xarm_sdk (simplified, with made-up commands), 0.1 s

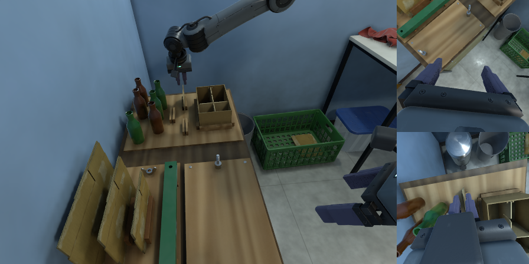R 369 -571 104, -15 -27 -95, -86 50 0, 16. L 446 144 214, 10 -55 -83, -99 -10 -5, 94. Base. Camera 759 192 593, -37 -63 -68, -83 56 -7
right.set_servo_cartesian([368.6, -571.4, 104.1, -179.9, -18.0, -120.2])
right.set_gripper_position(147)
left.set_servo_cartesian([445.6, 144.0, 214.4, -176.4, -33.9, -86.4])
left.set_gripper_position(850)
base.move(0.0, 0.0, 0.0)

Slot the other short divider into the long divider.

right.set_servo_cartesian([368.6, -571.4, 98.1, -179.9, -17.9, -120.1])
base.move(0.0, -0.1, 0.0)
